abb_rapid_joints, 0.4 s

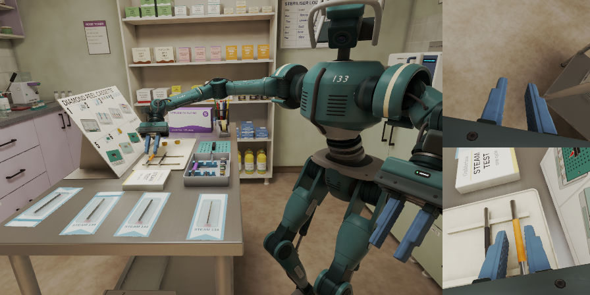R joints 86 60 -98 60 -37 57 -75, 605 -375 43, 43 64 -64, 83 -56 -1, 22. L joints 24 62 0 107 -120 82 12, 516 436 110, 64 -3 -77, -6 -100 -1, 24. Torso joints 372. Base. Camera 875 575 367, -50 -81 -32, -85 53 -3
T_ROB_R: MoveAbsJ [86.1,59.9,-98.2,60.1,-36.8,57.3,-75.3], vmax, fine, tool0;
T_ROB_R: g_MoveTo 21.6;
T_ROB_L: MoveAbsJ [24.0,61.6,0.1,106.9,-119.8,82.3,11.7], vmax, fine, tool0;
T_ROB_L: g_MoveTo 23.9;
Set_torso [372.0];
Set_base [0.0,0.0,0.0];

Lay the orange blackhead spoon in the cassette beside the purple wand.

T_ROB_R: MoveAbsJ [84.3,55.9,-99.4,57.8,-34.9,54.4,-76.5], vmax, fine, tool0;
T_ROB_L: MoveAbsJ [23.3,61.4,0.3,107.0,-120.1,81.8,11.7], vmax, fine, tool0;
Set_torso [375.8];
Set_base [0.0,-0.1,0.0];
